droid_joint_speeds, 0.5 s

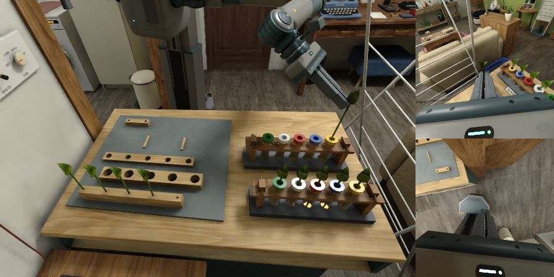R joints 127 38 -86 127 130 -93 92, 372 -141 1259, 0 0 -100, 0 -100 0, 4. L joints 86 98 -86 111 35 -92 -88, 418 838 1114, 14 81 -57, 99 -17 0, 4. Torso joints 748. Base. Camera 998 744 1485, -62 -33 -71, -43 90 -5

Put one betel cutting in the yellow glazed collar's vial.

[0.00, 0.00, 0.00, 0.00, 0.00, 0.00, 0.00, 0.95, -0.06, 0.01, -0.07, -0.02, 0.01, 0.12, 0.12, 0.95, 0.000, 0.000, 0.000, 0.000]
